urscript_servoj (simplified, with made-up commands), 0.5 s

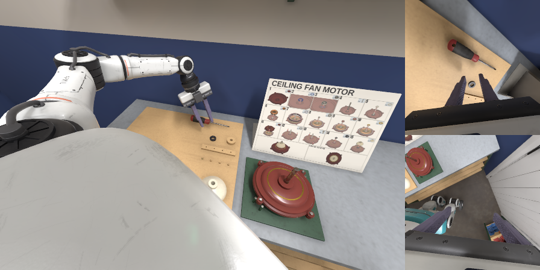R joints 18 132 14 105 -40 107 -159, 272 -379 430, 0 0 -100, 0 -100 0, 128. L joints 82 77 -93 83 107 -68 73, 480 450 72, 18 -30 -94, 92 -27 27, 39. Torso joints 357. Base. Head 49 46. Camera 123 61 527, 45 53 -72, 76 -65 0
right: servoj([0.3142, 2.3008, 0.2386, 1.8312, -0.6988, 1.8634, -2.7749])
right: rq_move(0)
left: servoj([1.4389, 1.3457, -1.6215, 1.4481, 1.8740, -1.1826, 1.2691])
left: rq_move(177)
set_torso([0.357])
set_base([0.000, 0.000, 0.0000])
set_head([0.8599, 0.8008])

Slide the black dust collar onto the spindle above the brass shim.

left: servoj([1.4620, 1.2709, -1.6276, 1.5566, 1.6876, -1.2598, 1.1866])
left: rq_move(176)
set_head([0.8578, 0.8006])
